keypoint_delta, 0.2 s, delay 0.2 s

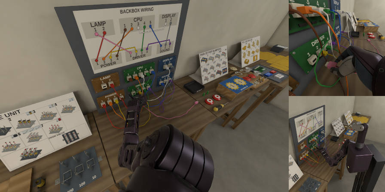R -41 602 604, -35 72 60, 85 -2 52, 7, tips 14 25 104, 13 51 105, 6 38 53, -9 36 47, -18 35 42. Base. Head -65 43. Camera 1578, 0 68 73, 100 0 0

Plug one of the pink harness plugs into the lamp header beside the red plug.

R480507535514500509503500500t501522491i504477490r500500500l501499501 B500500500
